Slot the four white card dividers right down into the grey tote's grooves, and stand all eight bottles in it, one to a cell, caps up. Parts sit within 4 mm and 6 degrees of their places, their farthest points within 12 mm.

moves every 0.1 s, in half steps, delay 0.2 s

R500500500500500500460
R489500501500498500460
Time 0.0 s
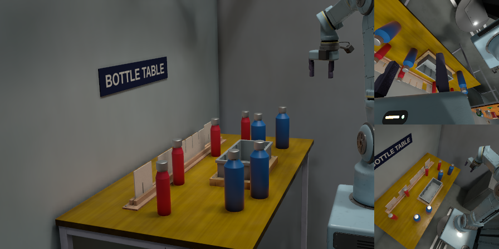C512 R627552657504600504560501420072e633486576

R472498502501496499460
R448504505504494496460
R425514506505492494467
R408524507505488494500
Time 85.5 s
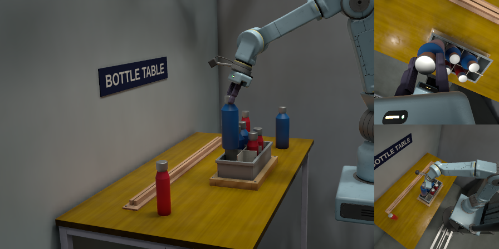C512 R531562608457590491480501598031e627488600

R500530500
R500548500
R500564500499500499500
R500574500
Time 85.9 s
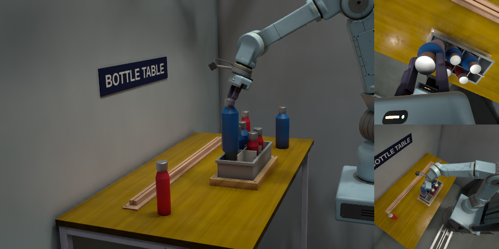C512 R531565608457590491480500598031e626488599

R500576500
R503568500
R503558500
R500538500
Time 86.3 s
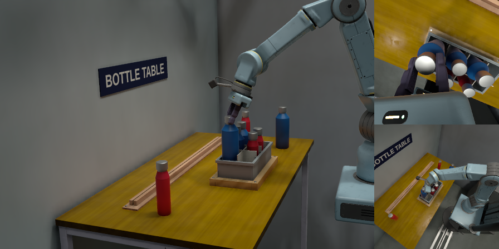C512 R530582608458590490480501598031e616491599

R500524500500500500510
R500510500500500500508
hold
hold
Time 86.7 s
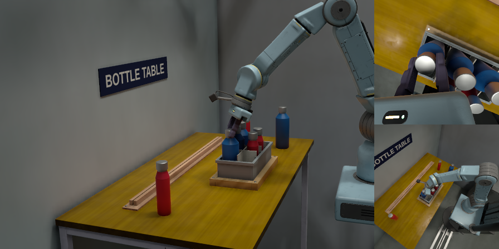C512 R530590608457590490480501598033e613492600

hold
hold
R500496503
R499488504
R497460503
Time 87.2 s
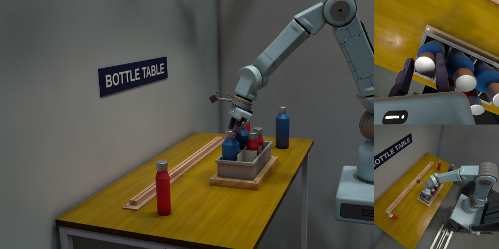C512 R531590608458590490480501598039e613492600

R493436496500498500507
R474436469500492500500
R449452443500484500500
R432478426500480500500
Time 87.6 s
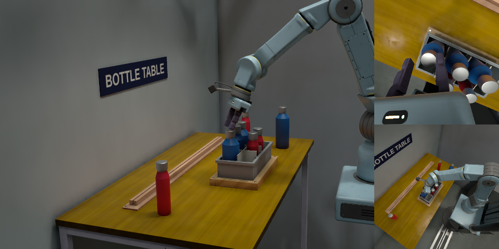C512 R528579606458590489477501597046e617491598

R428498419501480501500
R425508416501478501500
R425508416500478500500
R425506416500478500500
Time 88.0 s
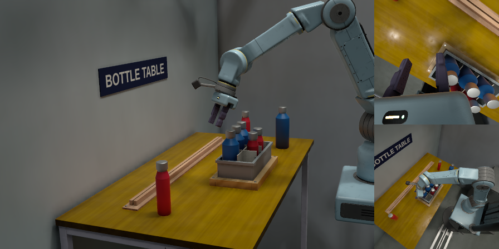C512 R513576590460590484463500593046e606496592

R427506416499478501500
R426506418499478501500
R426506418500478503500
R426508418501478501500
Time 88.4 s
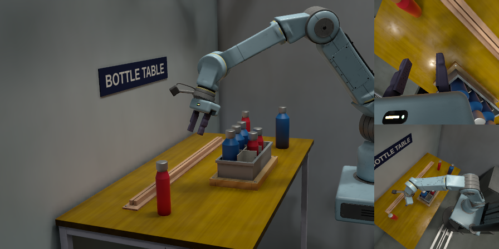C512 R496577572463590477448501585046e592507586

R429508418500478500500
R431512425499480501500
R440516433499482501500
R461524454499488501500
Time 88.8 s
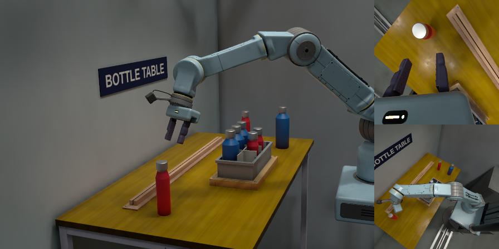C512 R481579554467590472435500576046e577523580

R480526477
R493516493
hold
hold
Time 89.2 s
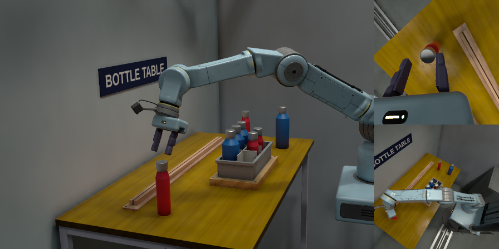C512 R475584548468590470431500573046e571533578

hold
R501516499
R503532497
R505542494
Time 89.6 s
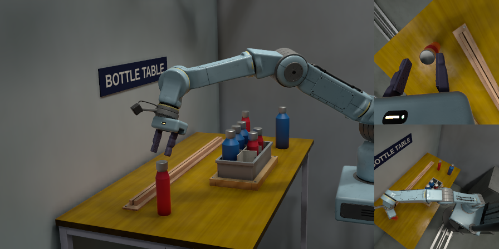C512 R475585548468590470431500573046e571533577

R505540494501498501500
R505532494
R504520496
R501508499
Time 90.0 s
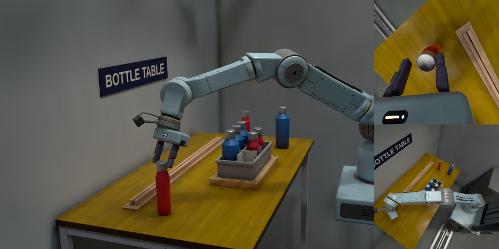C512 R476594547468590470431499572046e571534576

R500504500
hold
R500500500500500500460
R500500500500500500460
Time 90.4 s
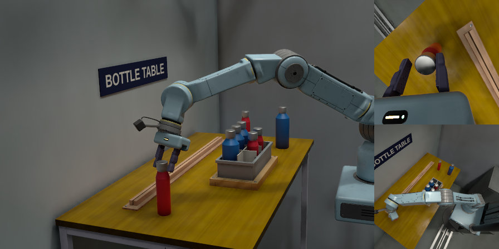C512 R476595546468590470431499572046e571534576

R500500500500500500460
R500500500500500500467
hold
hold
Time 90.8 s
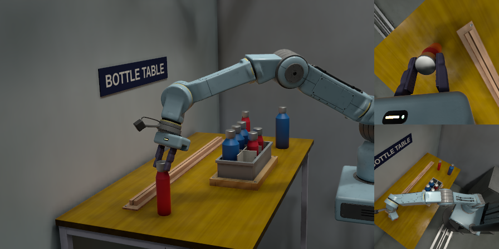C512 R476595546468590470431499572031e571534576

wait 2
R506484503500502500500
R517466508500504500500
R542454516500508500500
R564452525500510500500
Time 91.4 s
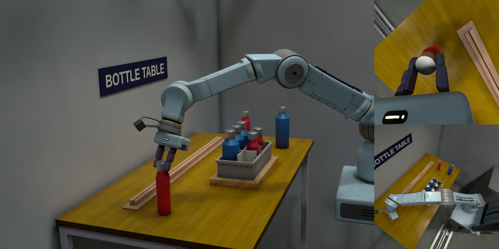C512 R477593547468590470431499573031e573531576

R580452531500512500500
R587454535501514499500
R588456536500516497500
R587458538499516499500
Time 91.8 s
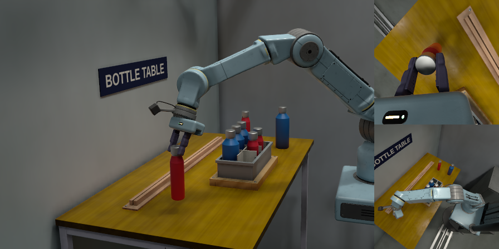C512 R491583553465590473437499578031e588512578

R585458543500516500500
R582458549501516499500
R577456555500516497500
R570458563499518499500
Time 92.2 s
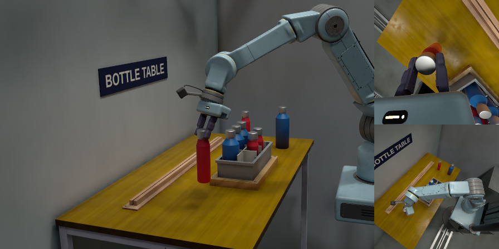C512 R510574561462590477447500585031e606498583

R566458567500518500500
R562458572501516499500
R557458578501516499500
R553460582500516500500
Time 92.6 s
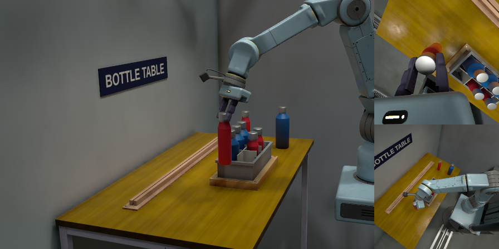C512 R526565575460590481458500591031e623490590

R552468586500516500500
R550480588500516500500
R542510576500514500500
R533536556500510500500
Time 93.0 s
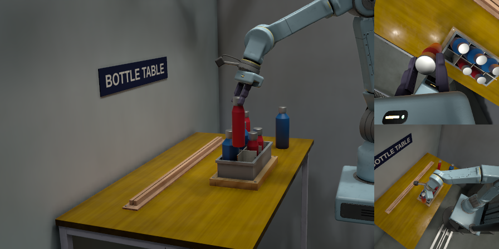C512 R537558593458590486469500595031e636485599

R517542532501506499500
R508532512
R501518501
R500506500
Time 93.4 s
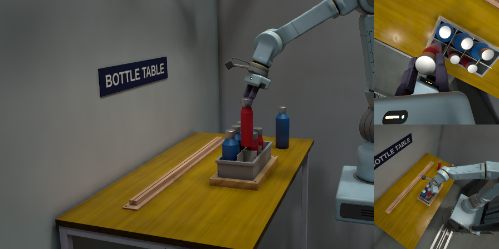C512 R543564603457590489475500597031e638485601

hold
hold
R500514500
R500532500
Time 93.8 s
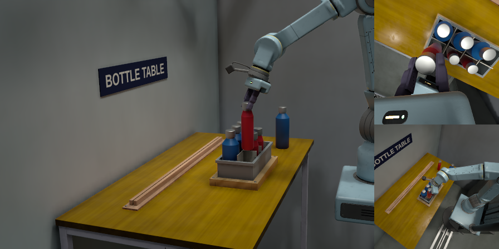C512 R544566603458590489475500597031e637485601

R499552499
R500564500
R500574500
R501576501
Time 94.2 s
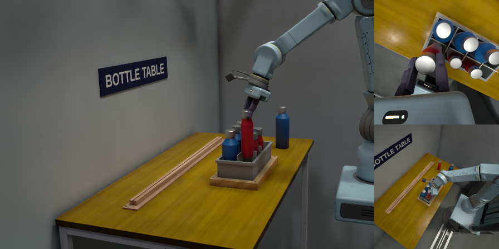C512 R543577603458590489475500597031e632486599

R500570500
R500560500
R500540500
R503524500500500500510
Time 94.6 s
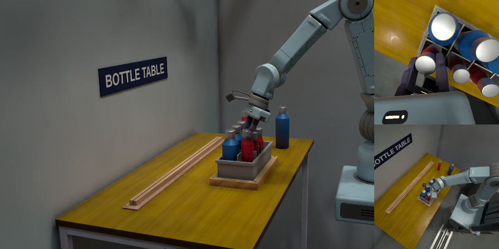C512 R543592603458590489475500597031e622489598

R503508500500500500508
R500502500
hold
hold
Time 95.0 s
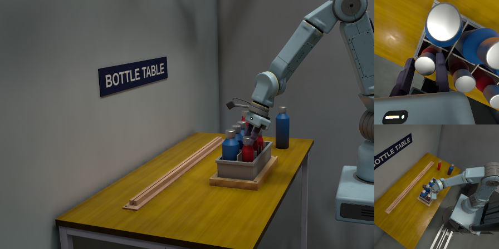C512 R544595603458590489475500597039e620490599

hold
R500496503
R499488507
R499462507
R501438511499500501508
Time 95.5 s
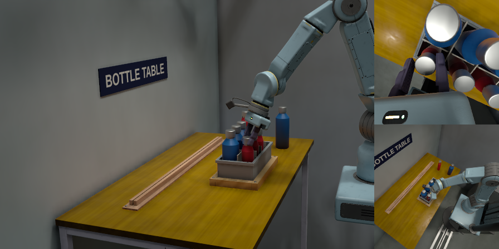C512 R543594604458590489475500597039e620490599

R506432541500506500500
R508442575500512500500
R511460593499514499500
R513474603499514499500
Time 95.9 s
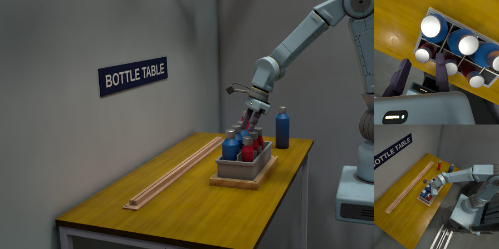C512 R544581612457590491479500598047e629487601

R514486607501514499500
R514494607501516499500
R514498607501516499500
R513500608500516500500
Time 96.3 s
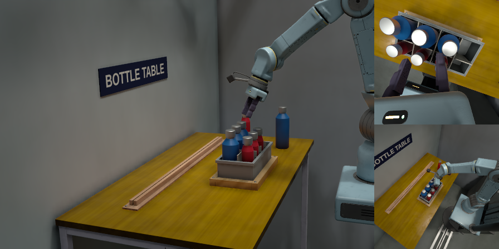C512 R547577634457590495490501599047e629487605

R514504607500516500500
R514504607501516499500
R514506607501516499500
R514506607500514500500
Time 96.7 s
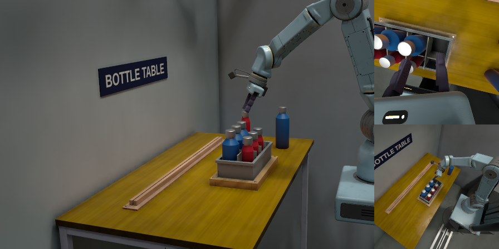C512 R550577657457590500502501600047e623489611

R513506608500514500500
R514504607500516500500
R514506604501516499500
R514508607501516499500
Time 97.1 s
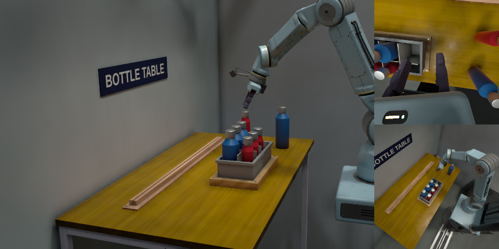C512 R553578678458591504511501599047e617492617

R513510608500516500500
R514512607500514500500
R515516597500514500500
R512518586501512501500
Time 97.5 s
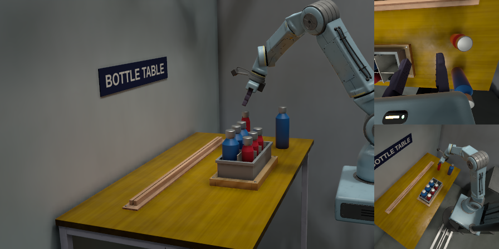C512 R556580704459591509524501597047e606500632

R508520560503510500500
R505518537
R501510514500502500500
hold
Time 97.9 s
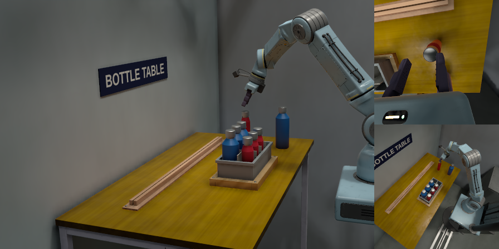C512 R558584717461591513531500595047e602506640

R500500500
hold
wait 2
R500516497
R498534496
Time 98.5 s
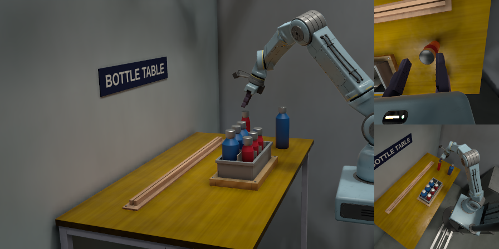C512 R558585718460591513531500595047e602506641

R497542495
R498542493
R498532493
R498520496
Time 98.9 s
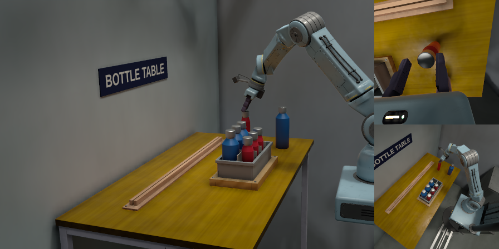C512 R558591717460591513531500595047e600508642

R500510497
hold
hold
R500498500500500500460
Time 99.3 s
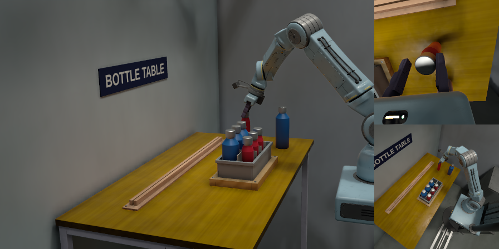C512 R558595716460591513531500595047e600509643

R500498500500500500460
R500500500500500500460
R500500500500500500465
hold
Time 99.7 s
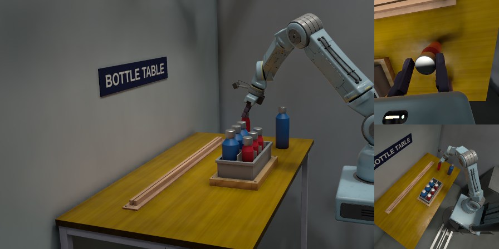C512 R558595716460591513531500595032e600509643

hold
hold
hold
R500482500
R500462497
